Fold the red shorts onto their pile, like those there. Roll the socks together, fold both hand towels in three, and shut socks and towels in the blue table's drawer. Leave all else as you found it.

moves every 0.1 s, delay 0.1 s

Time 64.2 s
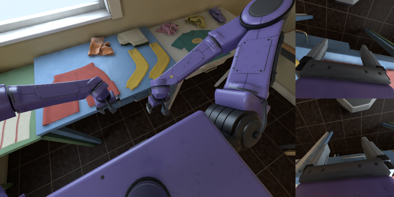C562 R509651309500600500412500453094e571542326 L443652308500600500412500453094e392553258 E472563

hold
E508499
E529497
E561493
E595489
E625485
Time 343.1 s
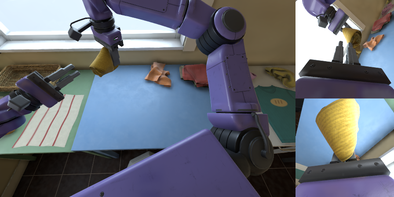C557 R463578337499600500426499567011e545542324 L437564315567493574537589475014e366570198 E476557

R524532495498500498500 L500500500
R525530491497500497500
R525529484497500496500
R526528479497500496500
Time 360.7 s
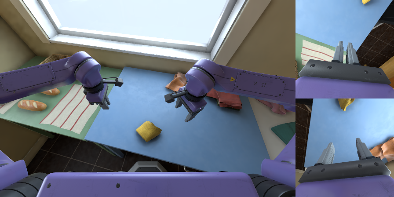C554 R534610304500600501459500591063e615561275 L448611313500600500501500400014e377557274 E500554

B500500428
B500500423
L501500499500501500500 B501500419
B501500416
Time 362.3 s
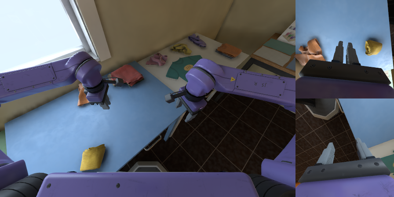C554 R534610304500600501459500591063e615561274 L449611313500600500500500400014e377557274 E500554

B501501439
B501501443
L499500500 B501501450
B501501458
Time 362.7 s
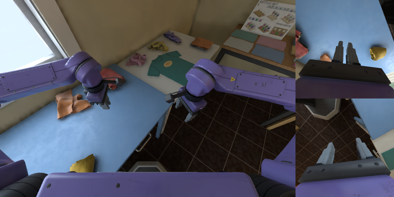C554 R534610304500600501459499591063e614561277 L449611313500600500500500400014e375557271 E500554

B501501465
B501501472
R499500500 L499500500 B501501480
L499500500500499500500 B500501487
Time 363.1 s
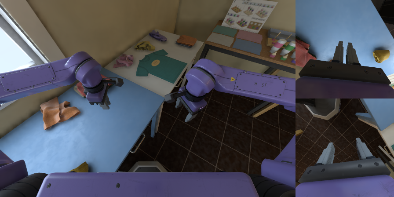C554 R534610304500600501459499591063e614561277 L448611313500600500500500400014e375557272 E500554

R499500500 B499501495
L499500499 B492501500
B480501502
B466501505
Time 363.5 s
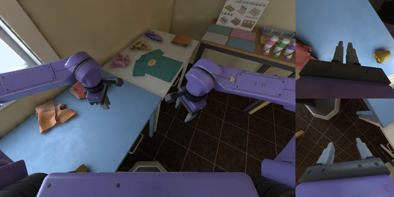C554 R534610303500600500459500591063e614560274 L448611313500600500501500400014e376557269 E500554

B454500512
B445499514
B438498514
B433498512
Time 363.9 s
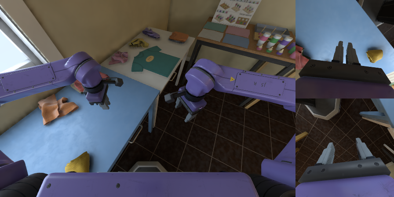C554 R534610304500600501459500591063e614561275 L448611313500600500501500400014e375557268 E500554

B431498510
B433498507
L500499499 B438497507
B444497505
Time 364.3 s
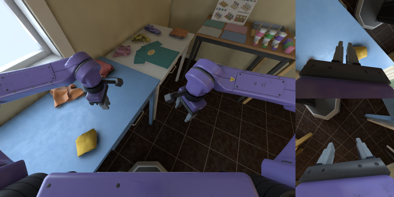C554 R534610304500600501459499591063e613561276 L448611313500600500501500400014e375557269 E500554

B453497503
B465498499
B478498498
hold
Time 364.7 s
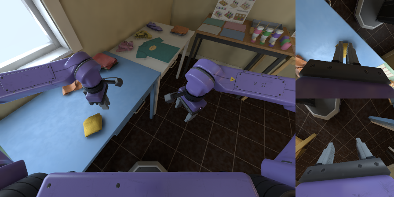C554 R534610304500600501459499591063e614561278 L448611313500600501501501400014e375557272 E500554

R500501504
hold
hold
hold
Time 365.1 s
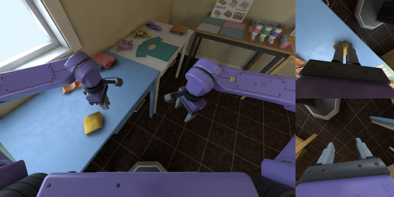C554 R534610304500600500459500591063e614560277 L448611313500600500501500400014e375557270 E500554

R500500499 B500500500
R498504504501499501500
R496510511502497502497
R492518518504495504500
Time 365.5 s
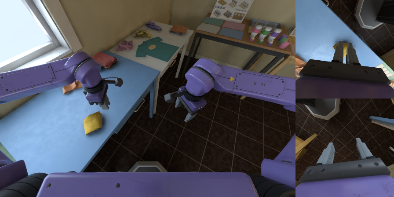C554 R534610304500600501459499591063e614561278 L448611313500600500501500400014e375557272 E500554

R489523523506493506497
R485529528507491508500
R483533531508490509497
R481535533509489509500
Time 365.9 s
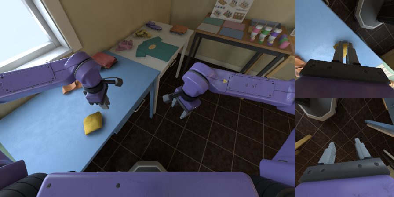C554 R530618312493600506452491587054e613565280 L448611313500600500501500400014e375557271 E500554

R480536533509489510497
R479535532509489510500
R478535531509489510497
R476535530510489510500
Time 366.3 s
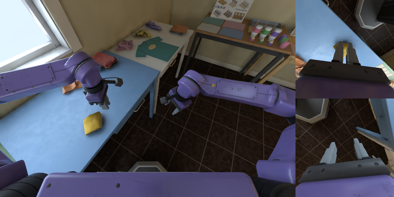C554 R524629322482597514443478580048e611572283 L448611313500600500501500400014e375557271 E500554

R475535529510489509497
R473535527510489509500e491526509
R472535525509489510497
R471534523509489510500
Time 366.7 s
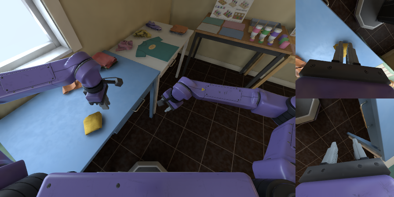C554 R516640331470593520437465569042e608579286 L448611313500600500501500400014e375557271 E500554

R470534522510490511500
R469533521512490512500
R468533521514492513500
R467532521516492514500
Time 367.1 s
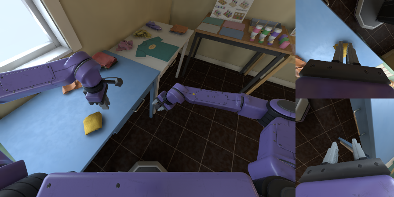C554 R506651338457587526435451558042e604587288 L448611313500600500501500400014e375557271 E500554

R466532520516493515496
R468530519516493514500
R470527517514494513500e485535497
R475521514512495511500
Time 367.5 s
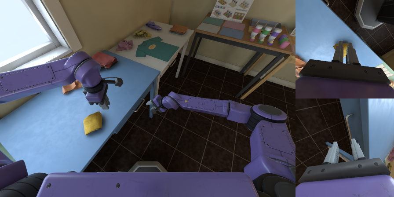C554 R496661345443574535440433543038e599598289 L448611313500600500501500400014e375557271 E500554

R480516510509496509500
R488510506
hold
R498501501
